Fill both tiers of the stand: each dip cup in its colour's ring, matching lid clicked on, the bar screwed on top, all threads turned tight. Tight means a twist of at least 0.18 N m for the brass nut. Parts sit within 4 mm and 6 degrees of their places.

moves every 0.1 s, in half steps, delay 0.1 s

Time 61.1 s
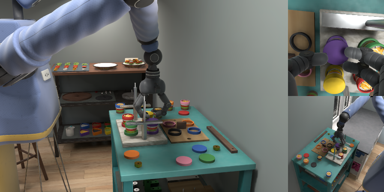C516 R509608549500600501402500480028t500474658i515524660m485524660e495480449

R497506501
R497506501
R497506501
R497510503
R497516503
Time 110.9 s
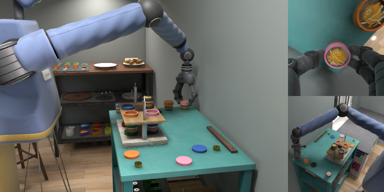C516 R558620646500600501432500574044t500467676i515534678m485534678e503498554

hold
R498496499m500492498
hold
hold
R498478499
R496458494
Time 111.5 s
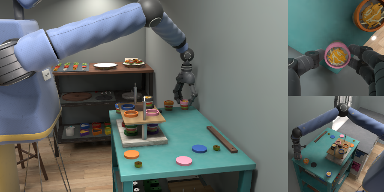C516 R558620646500600501432500574044t500467677i515534678m485534678e503497554

R491440470500492500500
R486432442500484500500e497440448
R483430420500478500500e497430427
R480434411499474502500e496434418
R481438407499470502500e492438417
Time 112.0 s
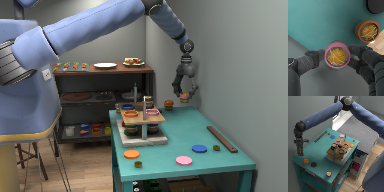C516 R556604633501600501424500565044t500467677i515534678m485534678e501480537

R480440409499468502500e487440420
R478440408499466502500e483440420
R477440408499464504500e478442423
R475444407499464504500e474444421
R471452406499464502500
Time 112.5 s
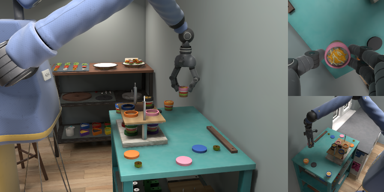C516 R550589608499600501408499538044t500467677i515534678m485534678e495462513

R463466405497462501500
R454480406497462501500
R444492409497464501500e472468421
R435500412499464502500e471470423
R429504417499464504500
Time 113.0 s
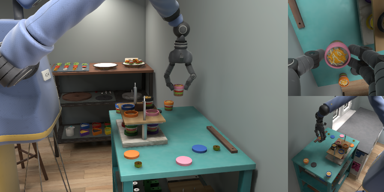C516 R539583582500600500400500505044t500467677i515534678m485534678e487451490

R427504418497464501500
R424504419497466501500e478498414
R423504421499470502500e486514404
R426504424499472504500e483512412
R433504429497476501500e476500428
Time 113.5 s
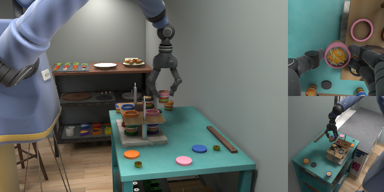C516 R519585560499600500404499474044t500467677i515534678m485534678e480449465

R448502448497482501500e477498450
R465500467497488501500e486500468
R482498485e493502483
Re500502494
R497498501499500502500
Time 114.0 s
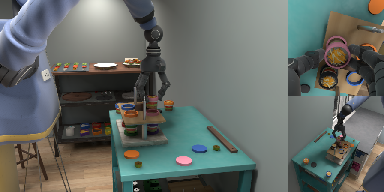C516 R509586549499600499408499462044t500467677i515534678m485534678e476449457

hold
R497498501
R499508504
R499520504
R499524504
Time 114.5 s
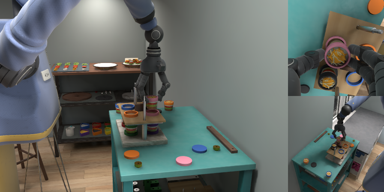C516 R509587549498600499408498462044t500467677i515534678m485534678e477450458

R499524502501500498500
R497520501
R497512501e517524489
R497504501
hold
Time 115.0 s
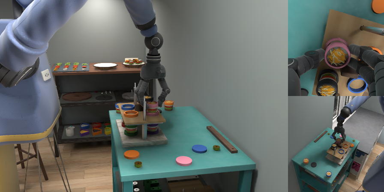C516 R510593549499600499408499462044t500467677i515534678m485534678e481454457

R497498501
hold
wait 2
R499498504
R499500504
hold
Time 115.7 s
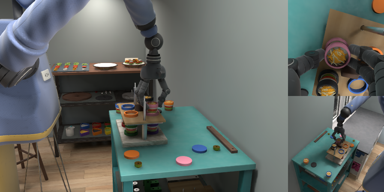C516 R510593549499600499408499462044t500467677i515534678m485534678e481454457

hold
R497498501t500506499i500494499m500495499
R497496501t500502500i500498500m500498500
Rt500499500i500501500m500501500
Rt500498500i500502500m500502500
Rt500497500i500503500m500503500
Rt500496500i500504500m500504500
Rt500493500i500506500m500506500
Ri500504500m500503500
Ri500502500
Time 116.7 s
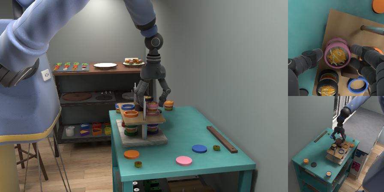C516 R510593549499600499408499462059t500459677i515540678m485541678e481454457

R497490503t500497500i500502500m500502500
R497474503
R490460516
R478456539
R465460564e497476541
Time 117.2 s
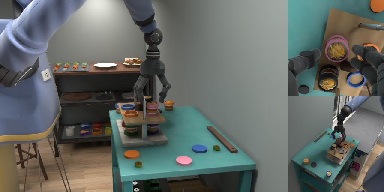C516 R508586553499600499408499462063t500457677i515542678m485542678e479451459

R457472583500500500500e505480559
R452482591e513486568
R451490593e516492571
R451494593e515496573
R452498591502500501500e515500573
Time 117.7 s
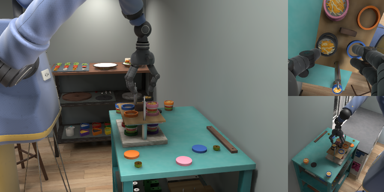C516 R496582576499600499408499462063t500457677i515542678m485542678e481446479

R449502593e516502577
R449512593e519508580
R453524590e522516584
R456532586503500499500e522522584
R455540584e522526586
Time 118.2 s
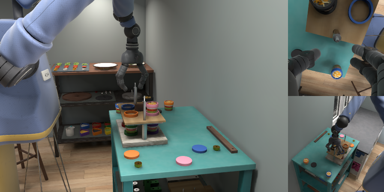C516 R483587600500600499408499462063t500456677i515542678m485542678e485448503

R454548579e523534588
R458552579e523538588
R459556577e520542589
R460558573e517542588
R462554569e512542582
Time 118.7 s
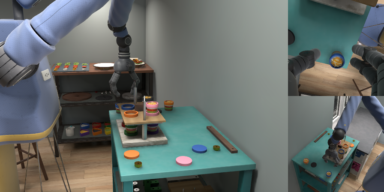C516 R472602621499600500408499462063t500456677i515542678m485542678e489457529

R467544559e508536568
R474532544
R485518526
R492508510
hold
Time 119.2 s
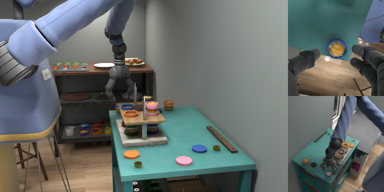C516 R467610631500600500408500462063t500456677i515542678m485542678e490463541

hold
hold
hold
R497512501
R497528501
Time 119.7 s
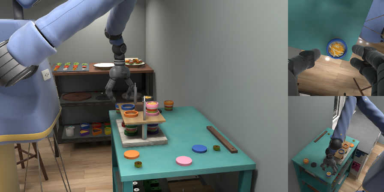C516 R467610631500600500408500462063t500456677i515542678m485542678e490464541

R497538501
R497538501t500505500i500496500m500496500
R496530501i500495500m500495500
R497520501t500505500i500495500m500495500
R497508501t500506500i500495500m500495500
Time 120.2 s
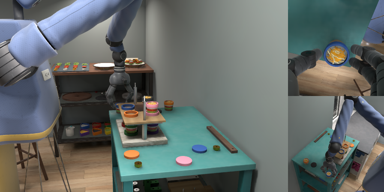C516 R467620631499600500408500462055t500461677i515538678m485538678e493470544

Rt500506500i500495500m500495500e500500500
Rt500506500i500495500m500495500
Rt500500499i500495500m500495500
Ri500499500m500499500
Rt500505499i500497499m500498499
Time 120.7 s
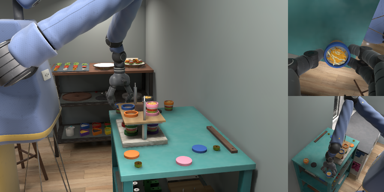C516 R467620631499600500408500462047t500464677i515533679m485533678e493470545

R498496499t500511498i500496499m500497499
R498482499t500513497i500494498m500494498
R498462499t500510497i500493498
R502440488500498500500t500509498i500492498m500493498
R504422476500496500500e483448445
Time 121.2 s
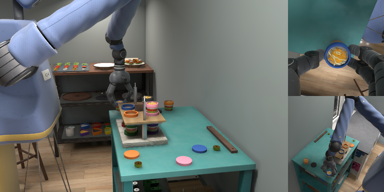C516 R467613630500600500408500462043t500468676i515534678m485533678e491465541

R507412462500494500500e479440432
R508410452500492500500e478440423
R509410450500490500500e475444420
R511410449500490500500e471446418
R511414449497490501500e470450420
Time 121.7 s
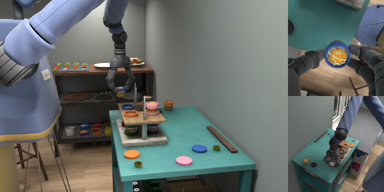C516 R470589617500600502411501455043t500468676i515534678m485533678e484449520

R510416444497488501500e469454418
R513422437498488499500e468460413
R516432427498490499500e468466409
R517446419498490499500e471474406
R519460413497488501500e475484405
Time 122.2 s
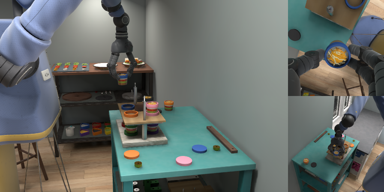C516 R474570599500600501416501446043t500468676i515534678m485533678e475438495

R521478408497488501500e482494405
R521496408498490499500e485502408
R520516410498490499500e495512416
R518536417498490499500e506522428
R512558439498492499500e521530458
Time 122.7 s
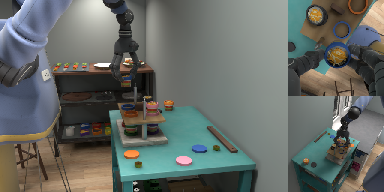C516 R480572574500600501422501437043t500468676i515534678m485533678e472440471

R508570465498492499500e532534486
R502560488e532530505
R498540499498498499500e525522508
R496518501e511512504
hold
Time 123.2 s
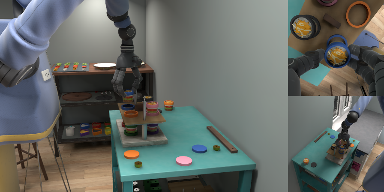C516 R482585569500600500425500434043t500468676i515534678m485533678e479446471

hold
hold
R501510504
R501522504498498499500
R501526503
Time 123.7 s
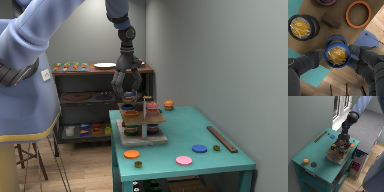C516 R482588569500600500425500434043t500468676i515534678m485533678e480448473

R499524502
R497520501
R497514503
R497506503
hold
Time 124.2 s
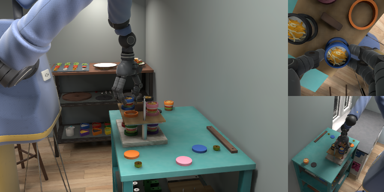C516 R482593569500600500425500433043t500468676i515533678m485533678e484450475

R497498501
hold
Rt500507499i500494499m500495500
Rt500502500i500498500m500498500
R497496501t500499500i500501500m500501500
Rt500498500i500502500m500502500
Rt500497500i500503500m500503500
Rt500496500i500504500m500504500
Rt500493500i500506500m500506500
Ri500504500m500504500
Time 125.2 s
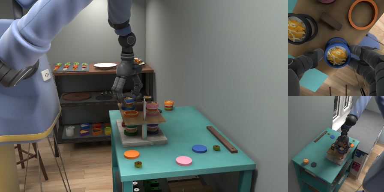C516 R482593569500600500425500433052t500463677i515538678m485537678e483450474

hold
R497494503t500497500i500502500m500503500
R499480504i500502500e489486496
R505462504
R527450513
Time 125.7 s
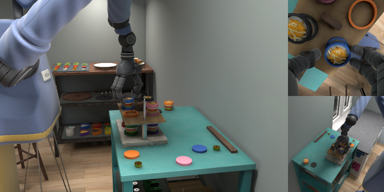C516 R482590569500600500425500434062t500457677i515542678m485541678e481447474

R555450525
R579458540500502500500e499494523
R586468552e507498542
R584476564e515504556
R577482571501502498500e520508566
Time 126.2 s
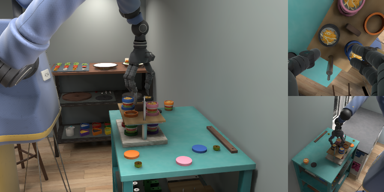C516 R500580578500600500425500434063t500457677i515542678m485542678e481446482

R570490579e523512575
R564498585501502498500e524516584
R556510589501502498500
R549520591501502498500
R544534593501502498500
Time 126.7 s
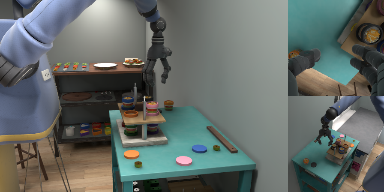C516 R519579600499600500424499435063t500456677i515542678m485542678e487451504

R539546591
R532554587503502499500e527550587
R528560586
R524562584503502497500
R522566584
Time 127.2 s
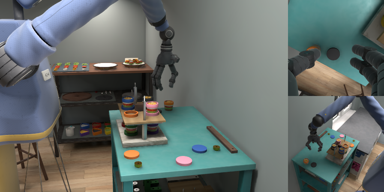C516 R529593623499600500423499436063t500456677i515542678m485542678e494464528

R522566579501502498500
R519560574501502498500
R514546558
R508530539
R502512518
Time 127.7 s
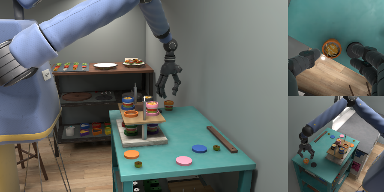C516 R534608642499600500422499437063t500456677i515542678m485542678e496477546

hold
R496500499
hold
hold
hold
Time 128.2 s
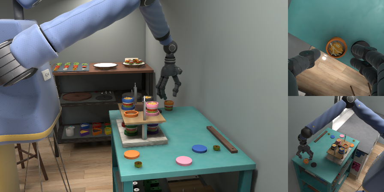C516 R535610643500600501422500437063t500456677i515542678m485542678e497477547

R497512501
R498528499
R500538500e509524510
R500538500t500505500i500496500m500496500
R497530501i500495500m500495500
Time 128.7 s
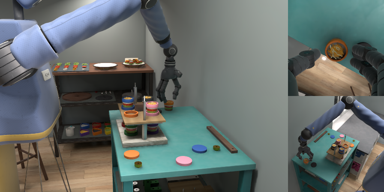C516 R535616643500600501422500438063t500457677i515542678m485542678e498481548

R496520501t500505500i500495500m500495500
R498508499t500506500i500495500m500495500
Rt500506500i500495500m500495500
Rt500506500i500495500m500495500
Rt500501500i500495500m500499500
